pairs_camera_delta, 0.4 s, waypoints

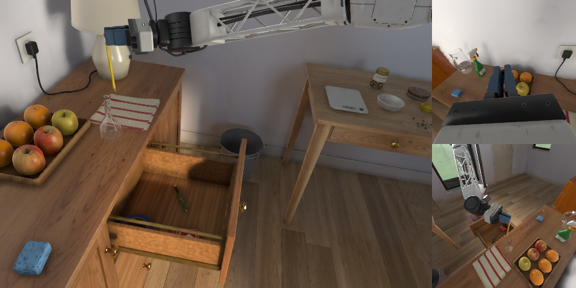R -272 -276 800, -96 13 -25, -27 -64 72, 7. Camera 874, 10 -78 -62

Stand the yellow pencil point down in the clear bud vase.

position x=-25 y=-8 z=+10 rotation rx=-2.2 ry=+0.0 rz=+2.9 grip=-6
